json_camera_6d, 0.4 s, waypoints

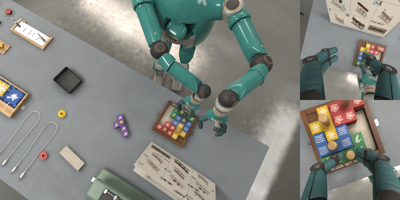R 190 70 1258, -32 48 82, -67 -73 17, 30, tips 0 -24 146, 12 23 146, -12 24 147. L 275 137 1007, -9 61 79, -94 -31 13, 59, tips 0 39 145, 12 -38 146, -12 -38 146. Base. Camera 1283, 0 -27 -96
{"right": {"position": [0.190, 0.070, 1.258], "rotation": [-0.676, 0.491, -0.550, -0.666, -0.726, 0.171], "gripper": 0.030, "thumb": [0.000, -0.024, 0.146], "index": [0.012, 0.023, 0.146], "middle": [-0.012, 0.024, 0.147]}, "left": {"position": [0.275, 0.137, 1.007], "rotation": [-0.324, 0.730, -0.602, -0.942, -0.308, 0.134], "gripper": 0.059, "thumb": [0.000, 0.039, 0.145], "index": [0.012, -0.038, 0.146], "middle": [-0.012, -0.038, 0.146]}, "base": [0.000, 0.000, 0.000]}

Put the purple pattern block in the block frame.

{"right": {"position": [0.172, 0.058, 1.204], "rotation": [-0.689, 0.470, -0.551, -0.648, -0.741, 0.177], "gripper": 0.031, "thumb": [0.000, -0.024, 0.146], "index": [0.012, 0.023, 0.146], "middle": [-0.012, 0.024, 0.147]}, "left": {"position": [0.275, 0.137, 1.007], "rotation": [-0.324, 0.730, -0.602, -0.942, -0.308, 0.134], "gripper": 0.060, "thumb": [0.000, 0.039, 0.145], "index": [0.012, -0.038, 0.146], "middle": [-0.012, -0.038, 0.147]}, "base": [0.000, 0.000, 0.000]}
